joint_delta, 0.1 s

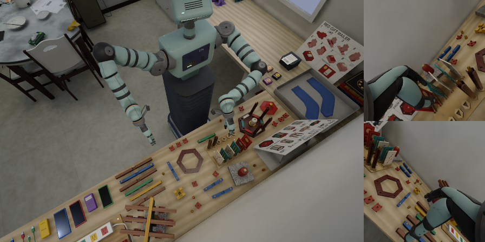R joints 7 137 -47 130 28 -3 95, 315 -461 1079, 0 0 -100, 100 0 0, 81, tips 13 -10 103, 18 89 104, 3 90 105. L joints 78 25 -76 91 70 -92 108, 504 -39 1018, 0 0 -100, -99 11 0, 17, tips 13 -18 104, 13 -61 105, 5 -36 63. Torso joints 351. Base. Camera 765 -464 2052, -40 19 -90, 51 86 -4

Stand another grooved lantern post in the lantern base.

R501501500501500499500500 L511415489439503454575501t500500500i500500500m500499499 B500500500
